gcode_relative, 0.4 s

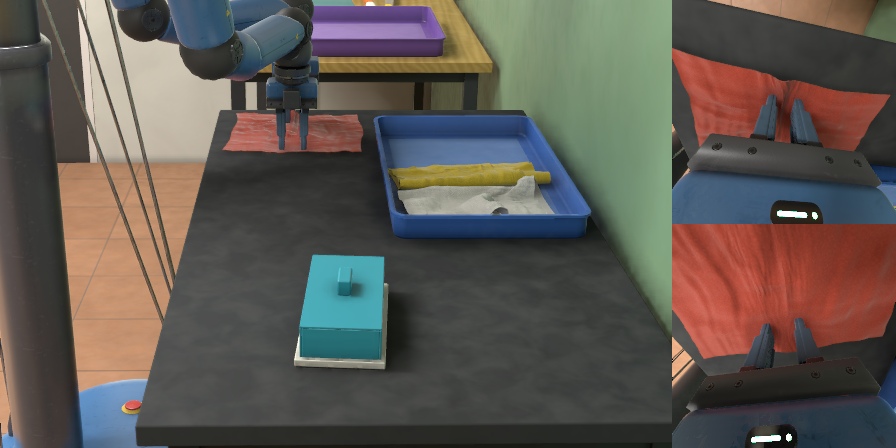R 417 76 13, 0 0 -100, 89 -45 0, 31. L 498 232 13, 0 0 -100, 89 -45 0, 23. Base. Camera -452 -1767 673, 43 82 -38, 89 -46 1

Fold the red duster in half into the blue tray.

T1 G91 G1 X1.0 Y0.8 Z-0.1 A-0.2 B0.2 C0.0 S12.0
T2 G91 G1 X-0.9 Y-0.6 Z0.0 A-0.5 B0.0 C0.0 S6.2
